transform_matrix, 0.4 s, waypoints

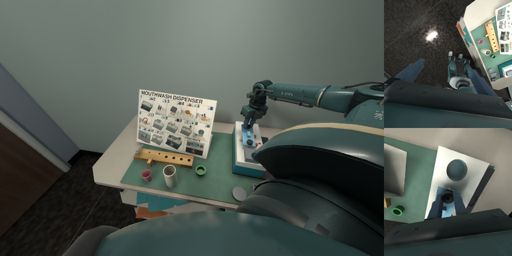R 346 -586 174, 0 0 -100, -32 -95 0, 25. L 393 278 620, 0 0 -100, 0 -100 0, 110. Base. Head -35 42. Camera 98 -48 619, 61 -43 -67, -57 -82 0
right matrix: 0.949 -0.316 -0.001 0.346 -0.316 -0.949 -0.001 -0.586 0.000 0.001 -1.000 0.174; gripper: 0.025
left matrix: 1.000 0.000 0.001 0.393 0.000 -1.000 0.000 0.278 0.001 0.000 -1.000 0.620; gripper: 0.110
base: 0.000 0.000 0.000
head: -0.611 0.733

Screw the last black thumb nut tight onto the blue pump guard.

right matrix: 0.812 -0.583 -0.002 0.346 -0.583 -0.812 -0.001 -0.586 -0.001 0.002 -1.000 0.174; gripper: 0.000
left matrix: 1.000 0.000 0.001 0.392 0.000 -1.000 0.000 0.278 0.001 0.000 -1.000 0.620
head: -0.610 0.732
